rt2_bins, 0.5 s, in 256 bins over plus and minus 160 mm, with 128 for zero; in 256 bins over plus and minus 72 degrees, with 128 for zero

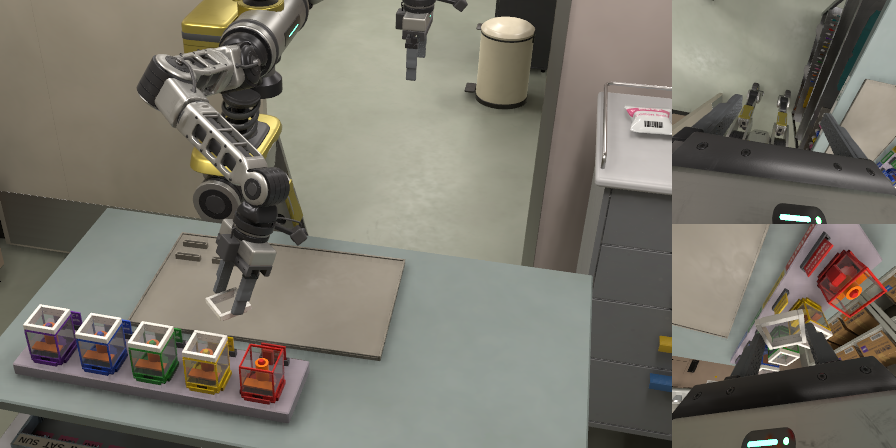R 203 -718 149, -27 -26 -93, 72 -70 -1, 57. L 400 -53 307, 0 0 -100, 0 -100 0, 110. Base. Camera 676 -1867 1123, -20 80 -56, 97 24 0

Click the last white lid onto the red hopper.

0 179 79 128 128 127 191 144 128 128 128 128 128 128 0 128 128 128
